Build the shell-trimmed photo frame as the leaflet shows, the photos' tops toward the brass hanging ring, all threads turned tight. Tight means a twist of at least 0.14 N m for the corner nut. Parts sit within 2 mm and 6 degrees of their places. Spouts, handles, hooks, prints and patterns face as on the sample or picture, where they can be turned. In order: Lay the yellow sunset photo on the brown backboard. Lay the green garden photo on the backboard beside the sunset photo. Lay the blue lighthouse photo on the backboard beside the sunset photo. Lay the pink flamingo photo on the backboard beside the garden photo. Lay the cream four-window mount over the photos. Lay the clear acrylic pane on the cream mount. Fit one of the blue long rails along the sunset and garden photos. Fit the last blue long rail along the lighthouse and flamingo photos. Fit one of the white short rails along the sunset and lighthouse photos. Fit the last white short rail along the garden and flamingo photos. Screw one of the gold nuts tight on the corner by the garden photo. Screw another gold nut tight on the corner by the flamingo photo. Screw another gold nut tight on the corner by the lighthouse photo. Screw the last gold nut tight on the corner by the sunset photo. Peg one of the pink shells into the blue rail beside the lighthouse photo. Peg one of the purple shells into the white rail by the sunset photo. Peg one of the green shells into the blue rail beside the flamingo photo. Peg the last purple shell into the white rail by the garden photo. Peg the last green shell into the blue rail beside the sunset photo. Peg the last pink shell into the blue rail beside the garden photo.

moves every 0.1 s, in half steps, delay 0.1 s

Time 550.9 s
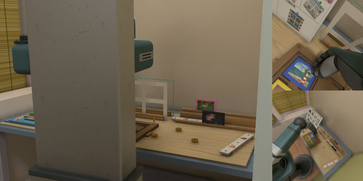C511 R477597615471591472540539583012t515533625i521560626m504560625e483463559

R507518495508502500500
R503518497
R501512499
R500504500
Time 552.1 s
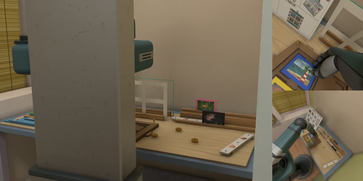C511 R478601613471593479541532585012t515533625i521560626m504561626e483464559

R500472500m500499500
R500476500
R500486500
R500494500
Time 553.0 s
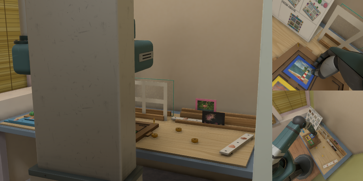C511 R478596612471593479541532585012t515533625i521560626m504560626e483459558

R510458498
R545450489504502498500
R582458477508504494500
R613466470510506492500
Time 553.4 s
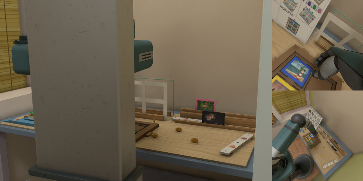C511 R486587610472594482543529586021t515529625i521565626m504565626e488451555

R626472468509506490500
R632474471511506488500
R633474478509508487500
R636476493509508487500
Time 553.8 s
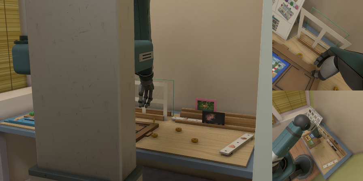C511 R512582605479597490549519585021t515528625i521565626m504565626e503445550

R636478507506508487500
R634480524506506487500
R634482537505504488500
R630484544505504488500
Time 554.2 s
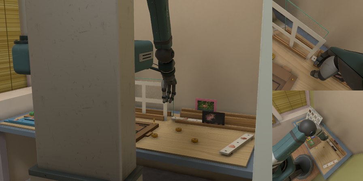C511 R540577610487599495554511583021t515528625i521565626m504565626e515446546

R629484549505504488500
R629482549504502487500
R626482549504500487500
R621484548504500487500
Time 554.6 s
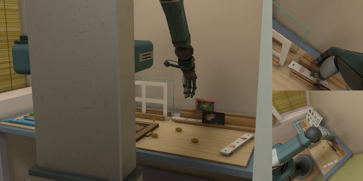C511 R563574619494600498556505583022t515528625i521565626m504565626e522453545

R610490542502500489500
R577510529502500491500
R539528514
R510526504
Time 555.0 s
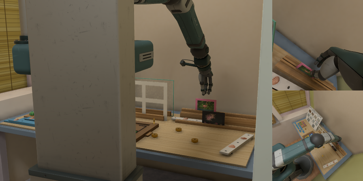C511 R583575627500600499556501583022t515528625i521565626m504565626e529468545

hold
hold
R500500500
hold
R500502500
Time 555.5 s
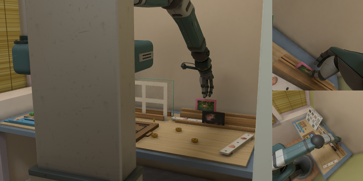C511 R583577627501600499556500583022t515528625i521565626m504565626e529469545

R499512499
R500522500
R500528500
R500526500
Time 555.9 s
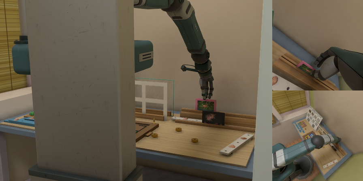C511 R583580627501600499556500583022t515528625i521565626m504565626e530473545

R499516499
hold
R500500500
hold
Rt500507500i500494500m500494500
hold
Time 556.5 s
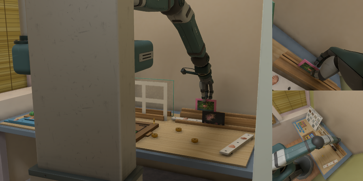C511 R583583627501600499556500583022t515528625i521565626m504565626e530474545

Rt500506500i500493500m500494500
Rt500505500i500493500m500494500
Rt500505500i500493500m500494500
Rt500505499i500493499m500494499
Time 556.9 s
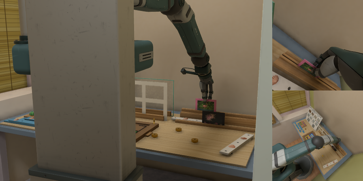C511 R583583627501600499556500583005t515537625i521556626m504557626e530474545

Rt500506499m500495499
Rt500504499m500498499
Rt501509497i499494498m500497498
Rt501514494i499491496m500496497
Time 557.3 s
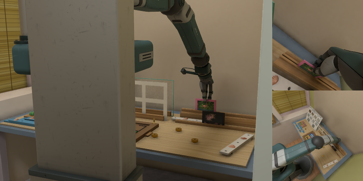C511 R583582627501600499556500583000t515538625i522552626m504554626e530474545

Rm500495497
R500496500t502514495i499491496
R500478500
R500458500
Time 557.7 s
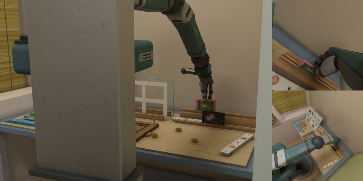C511 R583582627501600499556500583000t515539624i522552625m504554625e530473545

R499440499
R488436495499500501500
R454456480492500509500
R416486462485500516500
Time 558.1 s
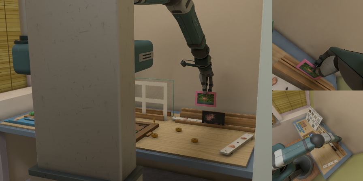C511 R581570626500600499556501583000t515539624i522552625m504554625e528461544

R391508450481500521500
R383518448478500521500
R378524447476498521500
R375526447476498521500
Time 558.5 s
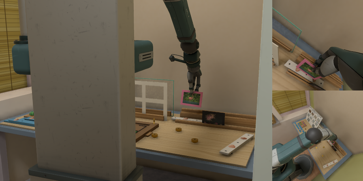C511 R562571617489599488555516582000t515539624i522552625m504554625e523452545

R373528453474498520500
R369528460471496520500
R368530470468496517500
R367532477465494517500
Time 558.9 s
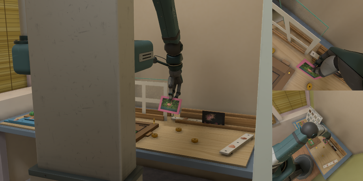C511 R536576606476592470550538578000t515539624i522552625m504554625e514448548

R366534484464494516500
R368534488464492513500
R385538490468492509500
R410540492473494506500
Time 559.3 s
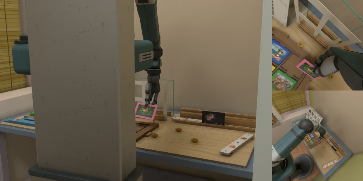C511 R505584601469577445540563566000t515539624i522552625m504554625e498457556

R449542494485496502500
R481538497
R499524499
R503510500
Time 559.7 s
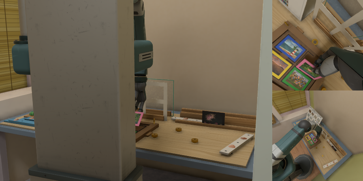C511 R495591600469571437537570561000t515539624i522552625m504554625e495464558

hold
hold
R499502501506500500500
R497506503510498498500
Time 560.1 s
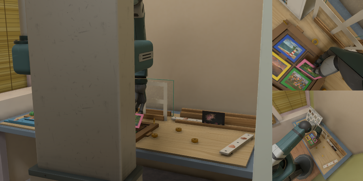C511 R495592600469572438538570561000t515539624i522552625m504554625e495465558

R497508503508498500500
R500508500
R501506499
R504504498
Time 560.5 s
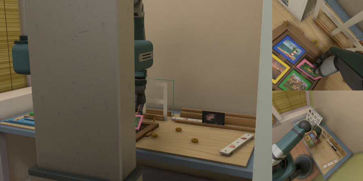C511 R495594601470575441537566565000t515539624i522552625m504554625e494465558

hold
hold
hold
hold
hold
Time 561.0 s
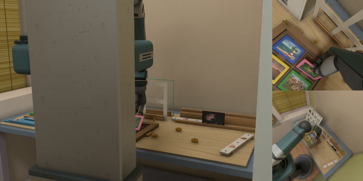C511 R495594601470575441537566565000t515539624i522552625m504554625e495465558

R499500499
hold
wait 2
Rt501507498i499495498m500497499
Rt500501500i500499500m500499500
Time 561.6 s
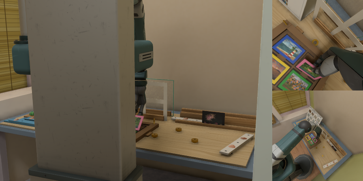C511 R495594600470575441537566565000t515539624i522552625m504554625e495465558

Rt500498500i500502500m500502500
Rt500496500i500504500m500505500
Rt500495500i500509500m500506500
Ri500507500
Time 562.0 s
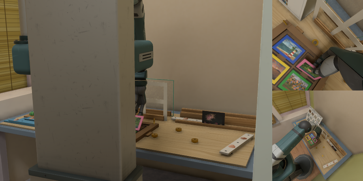C511 R495594600470575441537566565005t515536624i522555626m504557625e495465558

Rt500498500
Ri499501500
hold
hold
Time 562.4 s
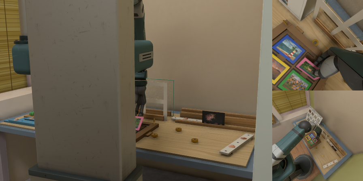C511 R495594600470575441537566565012t515533624i521561626m504560626e495465558

R503500503503500500500
R508500512508498500500
R509510517513498498500
R506526511513496498500
R503532506
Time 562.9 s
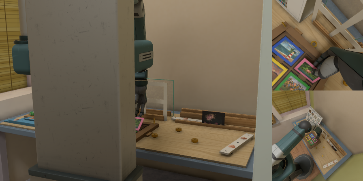C511 R497596603471578445537562569012t515533624i521561626m504561626e495466559

R503524506
R505508507503500500500
R505494507
R505478507
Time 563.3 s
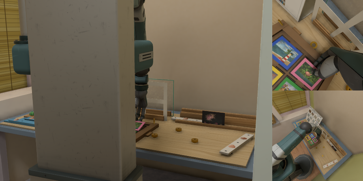C511 R497600604472580446537560571012t515533624i521561626m504561626e495469559

R505468507500502500500
R503468506
hold
hold
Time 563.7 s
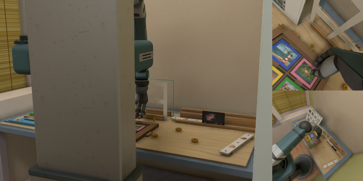C511 R498594605472580447537560571012t515533624i521561626m504561626e496464558

hold
hold
R500478500t500495500i500504500m501505500
R502454504503500500500
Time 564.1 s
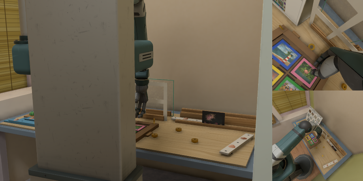C511 R498593605472580447537560571014t515532624i521562626m504562626e496463558

R508430526515498498500m500504500
R515418552527494494500i500502500
R521410570538492491500
R524410578543492491500
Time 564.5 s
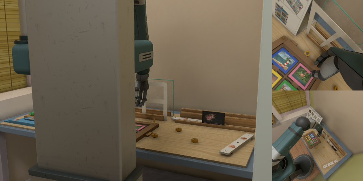C511 R501577615477589461537546581022t515529624i521565626m504566626e495450554

R525410582546494488500
R524412581546494488500
R523416580543494488500
R522424577540494488500
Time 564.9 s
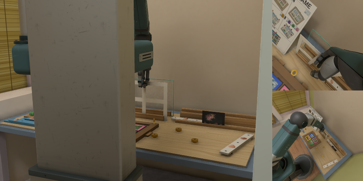C511 R505561630484598487535518592021t515529624i521566626m504564625e495442551

R514468550528496490500
R507508525515498495500
R500520508
hold
